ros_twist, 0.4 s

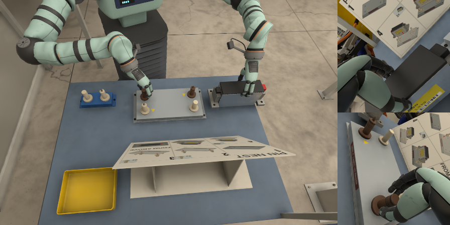R 495 -117 63, 0 0 -100, 94 35 0, 30, tips 12 18 104, 18 61 105, 3 61 105. L 659 227 107, 0 0 -100, -94 34 0, 49, tips 13 -8 105, 17 -70 106, 3 -71 106. Base. Camera 926 -226 677, -43 22 -87, 42 91 3

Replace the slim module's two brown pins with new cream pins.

right_twist: {linear: {x: -0.002, y: -0.005, z: -0.001}, angular: {x: 0.00, y: 0.00, z: 0.00}}
right_gripper: {position: 0.031}
right_thumb: {thumb_x: 0.000, thumb_y: 0.000, thumb_z: 0.000}
right_index: {index_x: 0.000, index_y: 0.000, index_z: 0.000}
right_middle: {middle_x: 0.000, middle_y: 0.000, middle_z: 0.000}
left_twist: {linear: {x: 0.001, y: -0.004, z: 0.003}, angular: {x: 0.00, y: 0.00, z: 0.00}}
left_gripper: {position: 0.035}
left_thumb: {thumb_x: 0.000, thumb_y: 0.000, thumb_z: 0.000}
left_index: {index_x: 0.000, index_y: 0.000, index_z: 0.000}
left_middle: {middle_x: 0.000, middle_y: 0.000, middle_z: 0.000}
cmd_vel: {linear: {x: 0.000, y: 0.000}, angular: {z: 0.000}}
